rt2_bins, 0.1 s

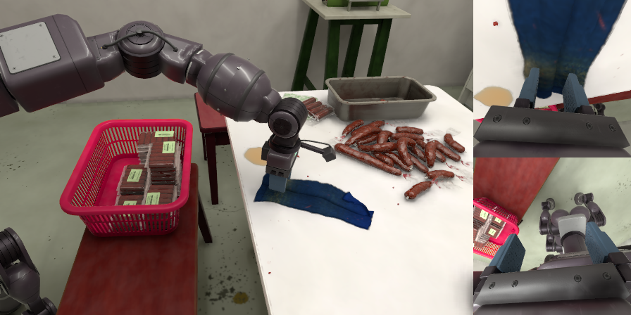R 451 88 272, 0 0 -100, 0 -100 0, 94. L 729 671 33, 0 1 -100, 26 -96 -1, 39. Camera 1011 97 578, -47 64 -61, 80 60 2

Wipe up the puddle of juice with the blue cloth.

0 128 128 128 128 128 128 0 128 128 124 128 128 128 150
